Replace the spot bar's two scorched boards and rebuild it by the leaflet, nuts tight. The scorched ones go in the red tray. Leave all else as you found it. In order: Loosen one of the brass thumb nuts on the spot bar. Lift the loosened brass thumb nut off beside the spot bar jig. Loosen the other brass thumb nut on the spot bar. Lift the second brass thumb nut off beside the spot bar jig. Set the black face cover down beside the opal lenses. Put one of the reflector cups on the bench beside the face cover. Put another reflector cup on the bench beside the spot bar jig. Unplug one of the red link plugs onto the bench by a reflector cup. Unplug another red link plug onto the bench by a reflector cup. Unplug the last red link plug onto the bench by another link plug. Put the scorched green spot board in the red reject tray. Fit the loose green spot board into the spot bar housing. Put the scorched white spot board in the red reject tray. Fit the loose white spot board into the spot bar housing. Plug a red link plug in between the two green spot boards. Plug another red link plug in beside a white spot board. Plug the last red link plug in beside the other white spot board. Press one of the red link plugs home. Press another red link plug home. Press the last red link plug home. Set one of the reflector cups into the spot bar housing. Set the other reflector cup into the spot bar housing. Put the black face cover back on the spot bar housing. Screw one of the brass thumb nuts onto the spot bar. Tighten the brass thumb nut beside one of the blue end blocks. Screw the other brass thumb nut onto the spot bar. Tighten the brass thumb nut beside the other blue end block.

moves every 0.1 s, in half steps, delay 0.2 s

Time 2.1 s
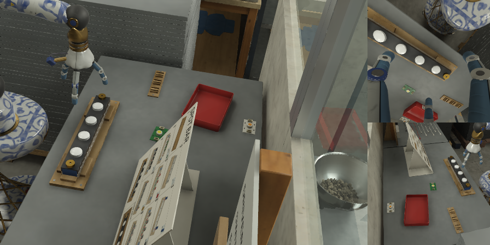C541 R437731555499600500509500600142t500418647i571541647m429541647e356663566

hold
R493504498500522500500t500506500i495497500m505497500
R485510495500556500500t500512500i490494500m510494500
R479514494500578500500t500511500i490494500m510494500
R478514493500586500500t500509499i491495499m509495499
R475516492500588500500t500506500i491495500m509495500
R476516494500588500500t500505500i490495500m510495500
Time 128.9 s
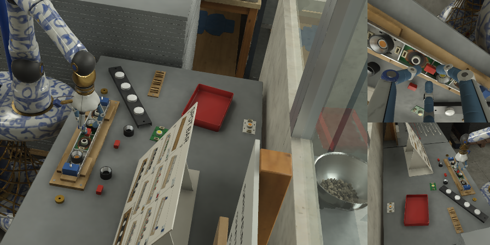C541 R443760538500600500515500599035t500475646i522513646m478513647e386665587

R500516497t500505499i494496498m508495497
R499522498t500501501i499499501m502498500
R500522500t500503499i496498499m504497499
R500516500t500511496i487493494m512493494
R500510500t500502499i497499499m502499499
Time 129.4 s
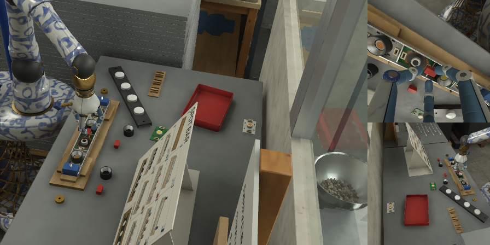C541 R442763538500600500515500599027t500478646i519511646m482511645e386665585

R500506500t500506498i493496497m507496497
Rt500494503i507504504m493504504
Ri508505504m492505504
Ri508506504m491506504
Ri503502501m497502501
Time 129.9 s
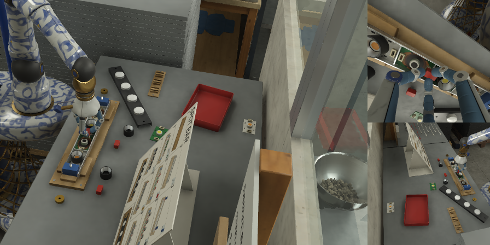C541 R443765538500600500515500599016t500483644i514507644m486507644e386665583

Ri499500500m501500500
Rt500505500i494496499m506497499
R500502500m506497499
R500504500t500505500i495497500m505497500
Rt500505500i496497500m504497500
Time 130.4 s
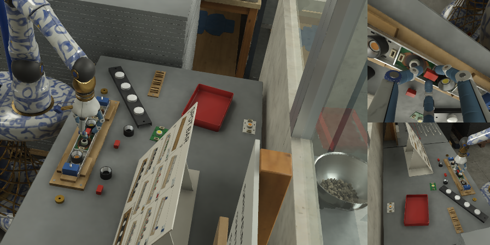C541 R443766538500600500515500599028t500479647i519511647m481511647e386665583

Rt500505500i496497500m504497500
Rt500501499i498499499m502499499
Rt500508496i489494494m511494494
Rt500516491i479489487m521488487
Rt500521487i474485481m526485481
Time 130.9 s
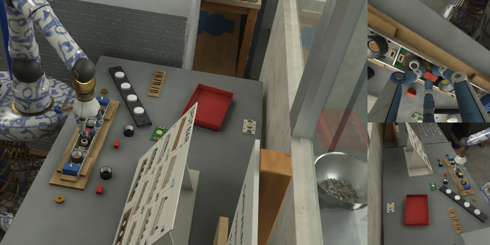C541 R443766538500600500515500599017t500485647i515508647m485508647e386665583

Rt500520488
R500498500i475487482m525487482
hold
hold
R500496500
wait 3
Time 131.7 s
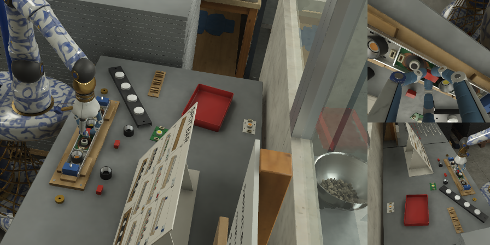C541 R443766538500600500515500599012t500487646i513507646m487507646e386665583

R500498500
R500496500
R500494500
R500492500
R500492500
R500492500
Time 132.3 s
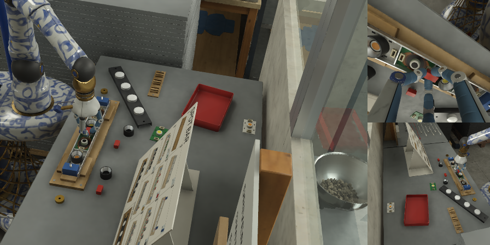C541 R443765538500600500515500599012t500487645i513507646m487507646e386665583

R500494500
hold
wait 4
R500502500
hold
Ri474488483m526488483
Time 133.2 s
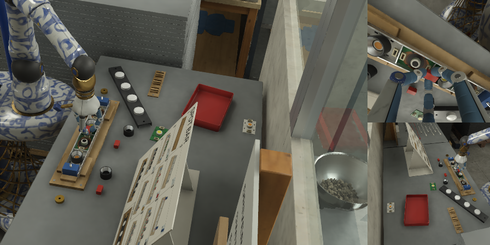C541 R443764538500600500515500599012t500487645i513507646m487507646e386665584

hold
hold
R500482500
R503468497
R514468485
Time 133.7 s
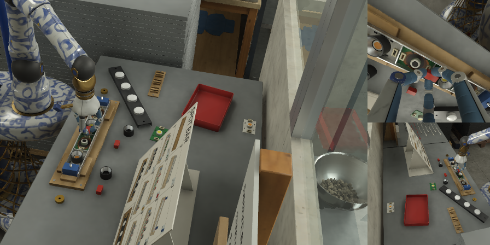C541 R443764538500600500515500599012t500487645i513507646m487507646e386665584

R526478472
R542490456
R555498445
R564508437t500518490i474488482e523538398
R567518434
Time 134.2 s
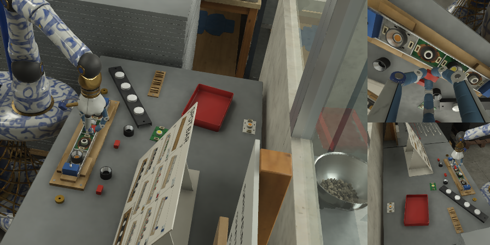C541 R450758531500600500515500599012t500488645i513507646m487507646e387667578

R558528442
R543536458
R526542475
R512546487
R505540496
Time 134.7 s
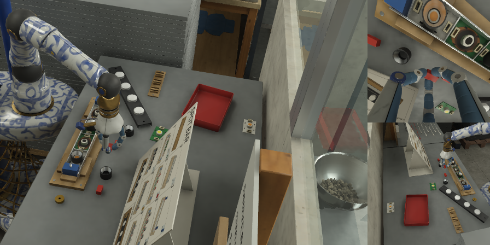C541 R464764516499600500515500599012t500488645i513507646m487507646e396678555

R500532500
R500518500
hold
hold
hold
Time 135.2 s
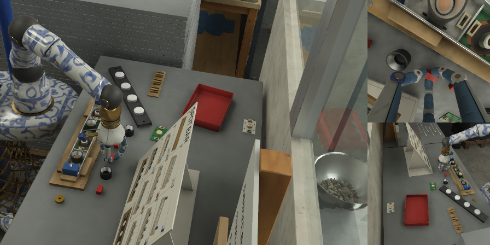C541 R465773515500600500515500599012t500488645i513507646m487507646e399681551

Rt500509495i486494492m514494492
R500502500t500499500i499500500m501500500
Ri501500500m499500500
Rt500499500i501501500m499500500
R500500500t500499500i501501500m499501500
R500496500t500498500i502501500m498501500
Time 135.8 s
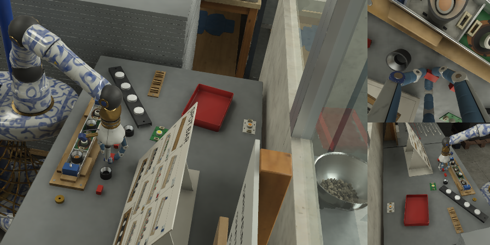C541 R465773515500600500515500599016t500485646i515508647m485508647e399681551

R500484500t500494500i504503500m496503500
R498470501i504503500m496503500
R495462504t500495501i503502500
R491458508m499501500
R477462517
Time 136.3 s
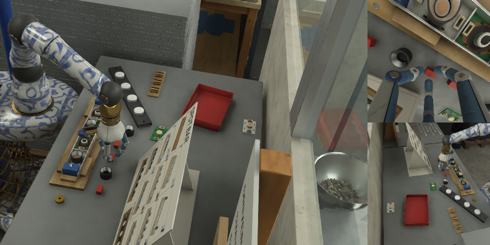C541 R465769515500600500515500599027t500480646i519511646m481511647e398680552

R463468527
R448476537
R439482542
R437488544
R440494544
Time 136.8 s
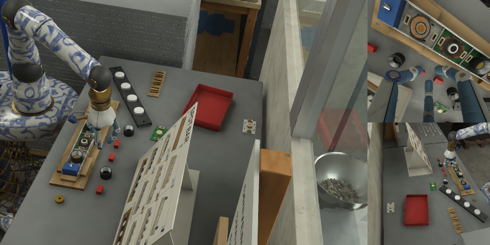C541 R456760522500600499515501599029t500478647i519511647m481511647e392673562

R452500536
R464504526
R476512515
R487518509
R497514503
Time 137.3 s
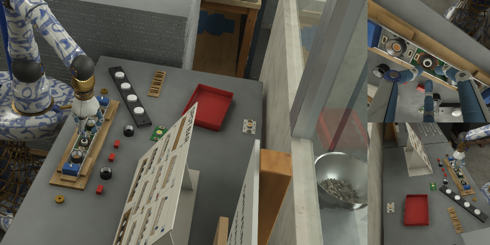C541 R443760531500600499515500599029t500478647i520511647m481511647e386666580

hold
hold
hold
Rt500492500i494497501m506496501
hold
Ri493496500m507496500
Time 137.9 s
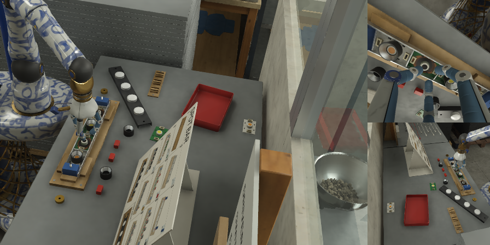C541 R442762532500600500515500599029t500478647i520511647m481511647e386666581

hold
hold
hold
hold
hold
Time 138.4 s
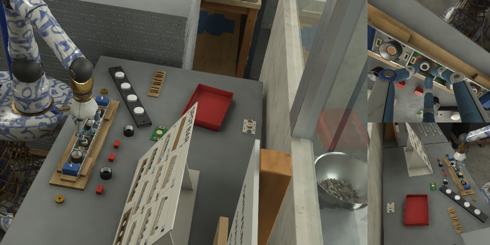C541 R442762532500600500515500599022t500470647i512507647m488507647e386666581

hold
R500502500
R499506498
R500508497
R500508497
R500508500
R500510500
R500510500
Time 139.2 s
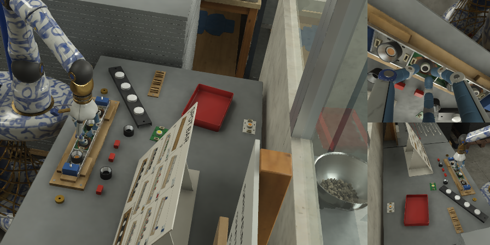C541 R442764532500600500515500599022t500470647i512507647m488507647e386666579

R500508500
R500508500
R500508500
R500510500
R500510500
